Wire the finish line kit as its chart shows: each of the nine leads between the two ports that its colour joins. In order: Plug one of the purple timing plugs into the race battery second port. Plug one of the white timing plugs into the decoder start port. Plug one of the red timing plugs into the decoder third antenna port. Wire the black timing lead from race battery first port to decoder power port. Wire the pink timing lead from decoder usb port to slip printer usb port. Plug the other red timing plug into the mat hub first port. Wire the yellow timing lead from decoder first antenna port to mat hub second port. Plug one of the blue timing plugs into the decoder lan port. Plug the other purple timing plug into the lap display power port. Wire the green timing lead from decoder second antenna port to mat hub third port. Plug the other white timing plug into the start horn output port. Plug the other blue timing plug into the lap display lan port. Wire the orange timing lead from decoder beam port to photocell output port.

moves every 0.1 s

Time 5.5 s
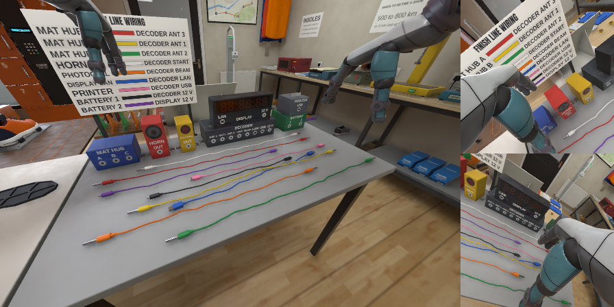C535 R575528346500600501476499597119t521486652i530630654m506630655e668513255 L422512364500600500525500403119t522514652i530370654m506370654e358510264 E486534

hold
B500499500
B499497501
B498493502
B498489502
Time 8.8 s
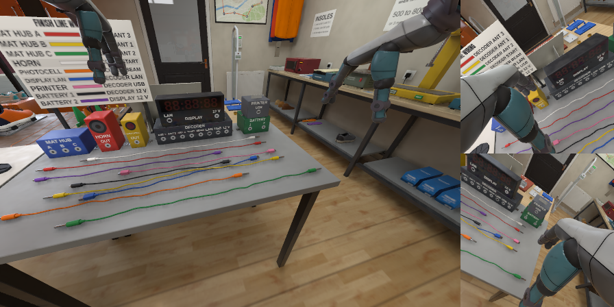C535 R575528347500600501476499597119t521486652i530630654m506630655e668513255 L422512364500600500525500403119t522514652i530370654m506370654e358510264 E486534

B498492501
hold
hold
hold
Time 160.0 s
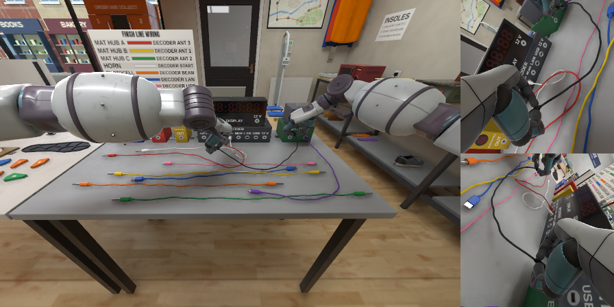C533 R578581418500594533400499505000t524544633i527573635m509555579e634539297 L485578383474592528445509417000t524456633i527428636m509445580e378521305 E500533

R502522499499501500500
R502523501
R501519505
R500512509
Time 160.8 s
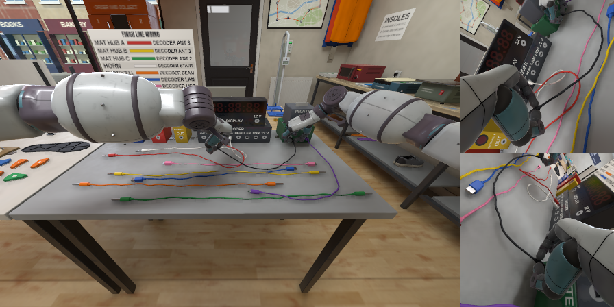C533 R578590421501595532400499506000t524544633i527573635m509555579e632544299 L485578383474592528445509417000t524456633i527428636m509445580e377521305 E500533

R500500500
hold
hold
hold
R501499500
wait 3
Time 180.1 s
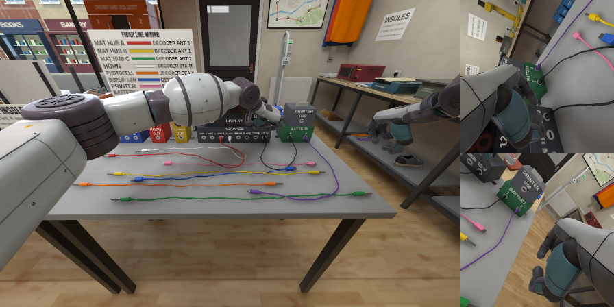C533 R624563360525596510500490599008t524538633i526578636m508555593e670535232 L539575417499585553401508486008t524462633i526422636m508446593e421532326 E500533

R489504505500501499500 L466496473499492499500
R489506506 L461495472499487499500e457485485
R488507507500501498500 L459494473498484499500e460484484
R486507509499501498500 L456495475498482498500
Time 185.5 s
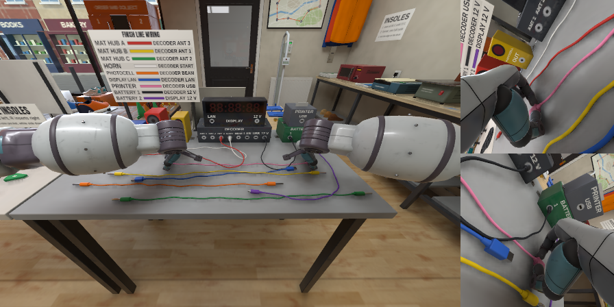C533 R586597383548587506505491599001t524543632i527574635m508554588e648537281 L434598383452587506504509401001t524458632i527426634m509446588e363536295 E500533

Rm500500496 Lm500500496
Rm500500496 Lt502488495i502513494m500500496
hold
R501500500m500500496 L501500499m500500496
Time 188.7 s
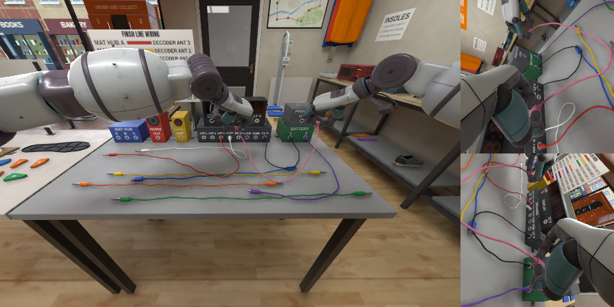C533 R588557398511588546408492538002t524542632i527573635m508555579e657529267 L508562392490588546406507466002t524458633i527427635m509444579e386522311 E500533

R502491526499484500500 L540520531500514498500e536516522
R502493528500484500500 L537520534500515499500
R502495529500484500500 L534520537501515499500
R501498528500487500500 L530521538501513499500
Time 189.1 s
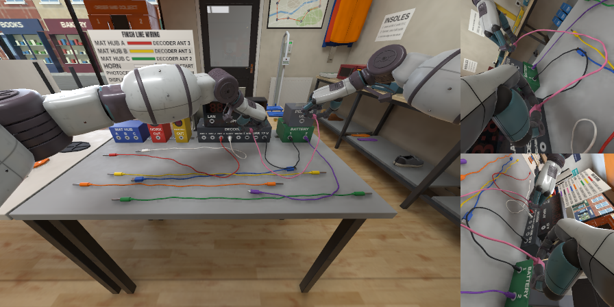C533 R588554409500588547402492515002t524542632i527573635m508556579e649530280 L524570406500588547401508486002t524458633i527427635m509444579e402530320 E500533

R500499526500490500500e477499528 L525519536500510499500
R500500521500494500500e481497522 L518515530500506499500
R500499515 L512511522501503499500
R500499509 L507507513
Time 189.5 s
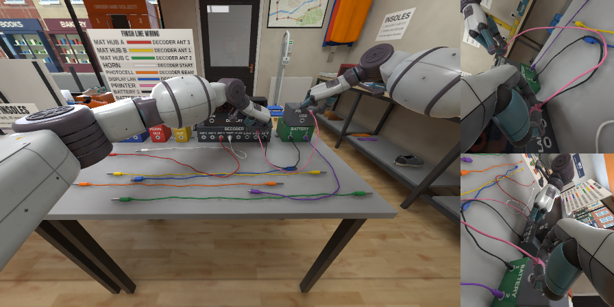C533 R588554418494589546401491505002t524542632i527573635m508556579e640530290 L532577418506589546400508496002t524458633i527427635m509444579e416538325 E500533

Rt502509497i502490495 L503502506
Rt501505499i501493497 Lt501489495i502511494
Lt500494497i501507496m500500499
Lt500496498i501505497
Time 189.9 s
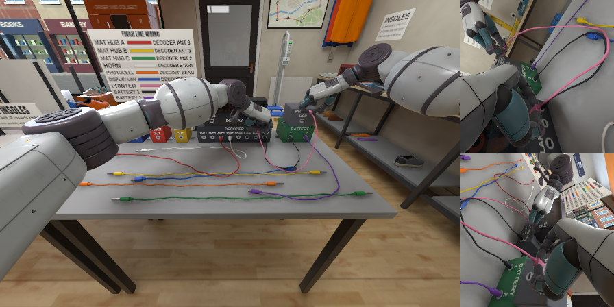C533 R588553419494588546401491505002t524542633i527573636m508556579e640530291 L533577420506588547400509496002t524458632i527427635m509444579e418538326 E500533

R500505500t501506498 L500505499
R500513499501500500500 L500513498501500500500e498502500
R500522499502500500500 L500522499502500500500i501505498e496506499
R500529500502499500500 L500527501502500500500
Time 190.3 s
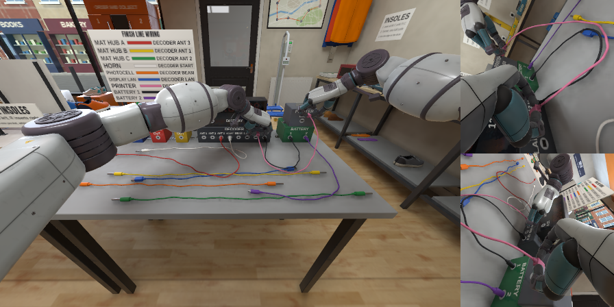C533 R588558419495588548401491505002t524542633i527573636m508555579e641532290 L533582420506587548400509496003t523458632i527427635m509444578e417540325 E500533

R500528504503499499500 L499527504502500500500
R500520510503500500500 L500520509503500500500
R500510509503500500500 L500511509
R500504504
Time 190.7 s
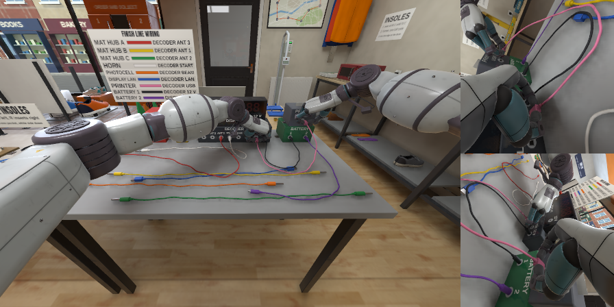C533 R588567422495586551400491504002t524542633i527573636m508556579e641537290 L533591423506586551400509497003t523458632i527427635m509444578e417545325 E500533

hold
L500499499
hold
hold
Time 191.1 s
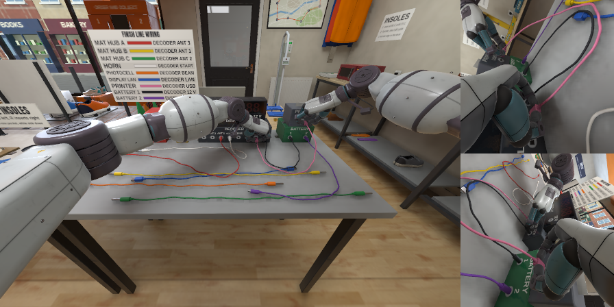C533 R588567423495586552400492504002t524542633i527573636m508556579e641537290 L533591423506586551400509497003t523458632i527427635m509444578e418545326 E500533

R500500502498500500500 L500500501499501500500
R500499502497499501500 L499499502t501494498i501506497m500500501
R499499504497499501500 L499500504499501500500
R499500505 L500501505
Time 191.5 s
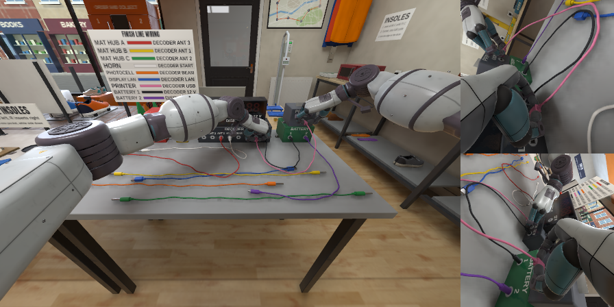C533 R588567423494587549400491503002t524542633i527573636m508556579e639537292 L533591424506587550400509498003t523458632i527427635m509444579e418546326 E500533

R499500505 L501500504
R501500503500501499500 L500500503
R500500502e499496501 L500499503
R500500503e498496502 L500500503
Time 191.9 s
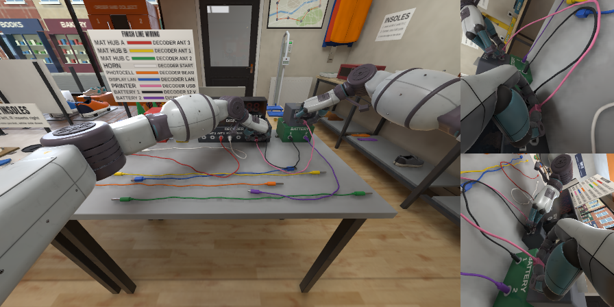C533 R588567425495587548400491504002t524542633i527573636m508555579e638536294 L533590425506587549400509498003t524458632i527427635m509444579e420546326 E500533

R500500504 L500500503
R500501504t501508497i502491496 L500501503
R500501503t501510496i502490495 Lt501493498i501507497
Rt501511495i502489494 Lt501491497i501509496
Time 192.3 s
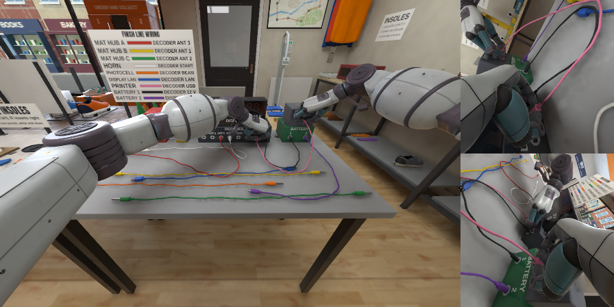C533 R588567426495587548400491504002t525542633i527573635m508556579e637536294 L533590426506587550400509498003t524458633i527427635m509444579e421546326 E500533

Rt501513495i502487493 Lt502490496i502510496
Rt501514494i503486492 Lt501488495i502511494
Ri503485492 Lt502486494i503514493
R500501503 L499501503
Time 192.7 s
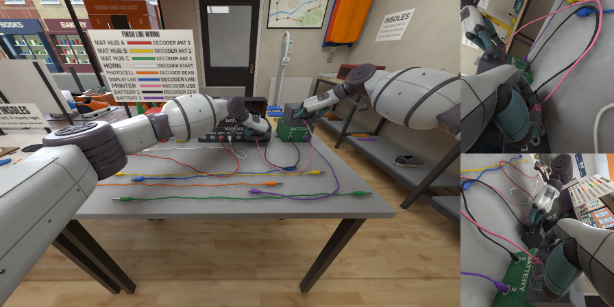C533 R588567426495587549400491504002t525542633i528573636m508556579e637536294 L533590426506587550400509498002t524458633i527427635m509444579e421546326 E500533

R500501504 L499501504
R500502505
R500502505 L500502504
hold
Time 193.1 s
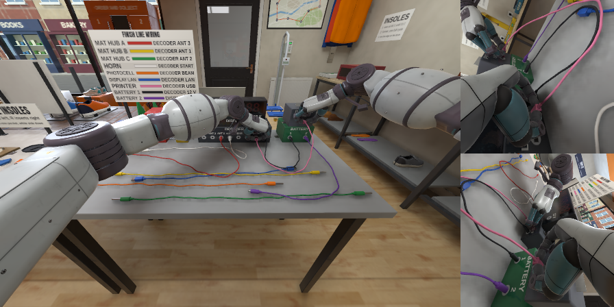C533 R588567426495587548400491504002t525542633i528573635m508556579e636536295 L533590427507587550400509498002t525458633i528427635m509444579e421547327 E500533

hold
R500502505t501516493i503484491 L499502505t501484493i501515492
R500502506t501517492i503483490 L499502506t502483492i502516491
R500502506 L499502507
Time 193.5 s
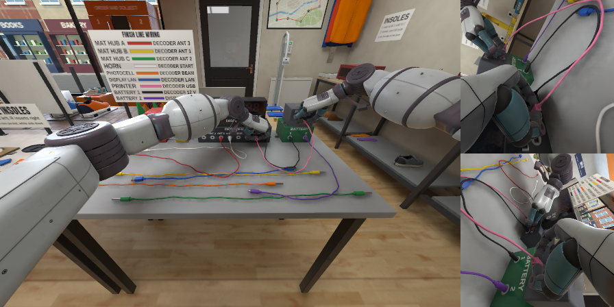C533 R588566427495587549400491504001t526542633i534572635m508556579e636536295 L533590427507587550400509498002t525458633i527427635m509444579e421547327 E500533

R499503505
R498502505 L499503506
R498502505 L499503506
L499503506
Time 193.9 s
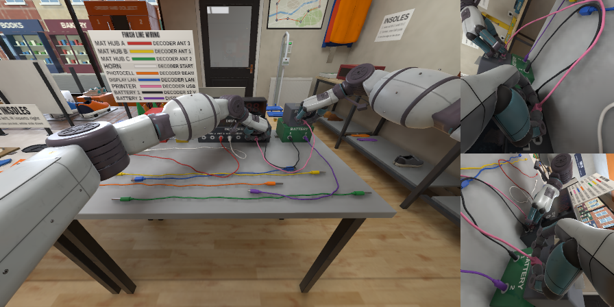C533 R589567428495587549400491505001t525542633i537571635m508555579e635536296 L533590428507587550400509498002t526458633i529427635m509444579e422547327 E500533

R498503505500499500500t501514494i493486491 Lt500487494i501513494
Rt500505498i495493496 Lt500496498i500505498
R498503504t500499500i502500500 Lt500501500i500499500
R500503504 L499504504
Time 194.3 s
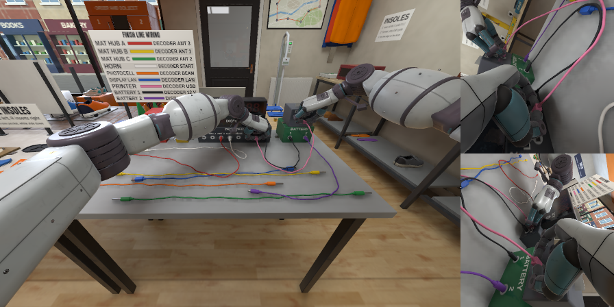C533 R588566428494587549400491504003t525541633i534571635m508556579e635536296 L533590428507587550400509498003t526458633i528426635m509444579e422547327 E500533

R500503503t500499500i503501500 Lt500501500i500499500
Ri501501500 L500501500t500501500
R500502499t500498499i500505500m500499504 L500501498499500500500t500503500i500498500
R499503494494500499500t499497499i495507500m500497506 L500503494495501498500i500497500e501500501
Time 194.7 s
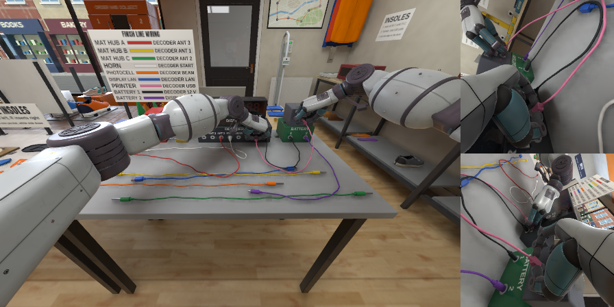C533 R588567427494587549400491503005t525539633i537574635m508555579e636536295 L533590428507587549400509498006t526460633i528425635m509444579e422547326 E500533

R499505489489500497500i495505501m500497507 L501505489489501496500
R499503490486500496500t499500500i495501500m500500507 L500504490486501495500t500499500
R499503493487500497500i496500500m500502506 L500503494487501495500t500499500
R499501497492500498500m500502505 L501501497492501497500t499499500i499499500m500501506
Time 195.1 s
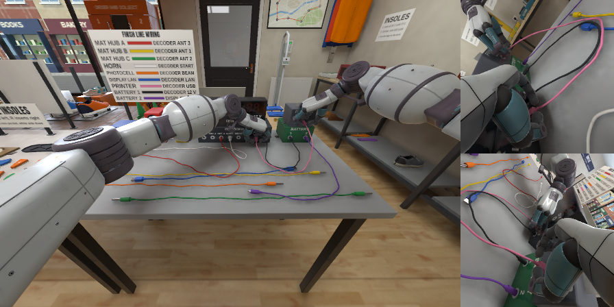C533 R588569423497594534400496504008t524537633i531578636m508553588e631533299 L533592423513593534401515498008t526461633i528422635m509444579e423550327 E500533

R500501499496500499500i497500500 Lt499500500m500502509
Rm500500502 Li499500500m500502509
Li499500500m500500507
Lt499500500
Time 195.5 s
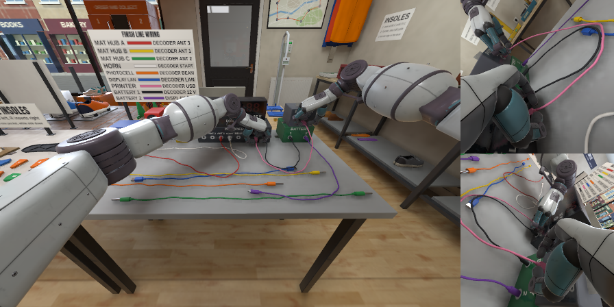C533 R588569422498595530400496504008t524538633i528578636m508554592e630533300 L534593423514594531401516498007t525461633i527422635m509446589e424551327 E500533

Ri499500500m500500501
L499501501m500500501
Lm500500501
L499500501
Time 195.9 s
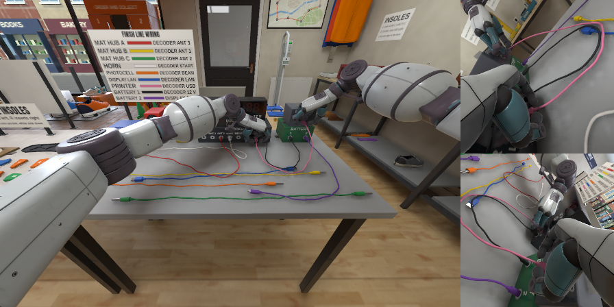C533 R588569422498595530400497504008t524538633i527578635m508554592e630533300 L533593423514594531401515497007t524461633i527422635m509446592e424551327 E500533

Lm500500501
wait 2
R501502500 L501501499t500497500i500503500m500500501
R501504500501499500500t500503499i500497498m500500499 L501502499499500500500t500496500i500505500
Rt500501501i500498500m500500501
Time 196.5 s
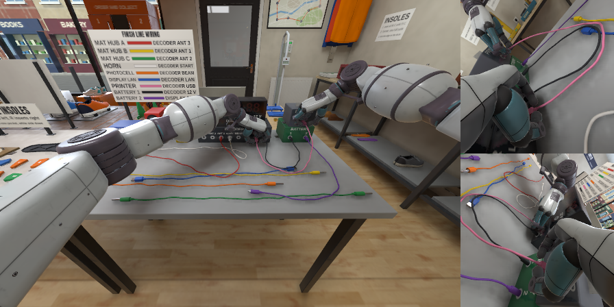C533 R588570422498595531400497504007t524538633i527578635m508554592e630533300 L533593423514594531401515497004t524459633i527425635m509446593e424551327 E500533

Rt500504500i500496500 Lt500497500i501505500
Ri500496501m500500501 Lt500502500i500502500
Rt500504500i500495500 Lt500497498i501504498m500500498
Rt500498500i501495500 Lt501493496i501507496m500501496
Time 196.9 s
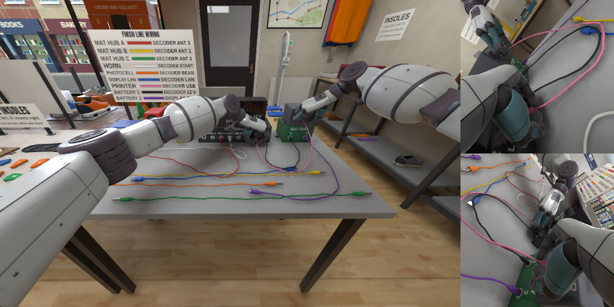C533 R588570422498595531400497503002t524541633i527573636m508554593e630533300 L533593423514594530401515497002t524458633i527428635m509446593e425551327 E500533

Rt500502498i500497498m500500499 Lt501491496i501507496
Rt501507496i501494496m500500496 Lt500492498i501507497m500500496
Rt502513494i502491494 Lt500493498m500500496
Rt501512495i502490495m500500496 Lm500500496
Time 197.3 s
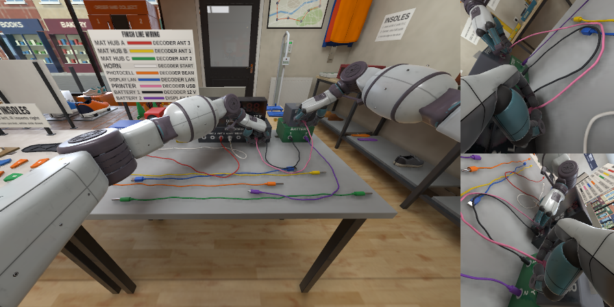C533 R588570422498595531400497503000t525544631i528569633m508554590e630533300 L533593423514594531401516497000t525456632i527428635m509446587e424551327 E500533

Rt501512495i502489495m500500496 Lt500493497i502508496m500500496
Rt501512495i502488495m500500496 Lt500492496i502510495m500500496
Rt501514494i502487494m500500496 Lm500500496
R500499502m500500496 Lt500490496i501511494m500500496
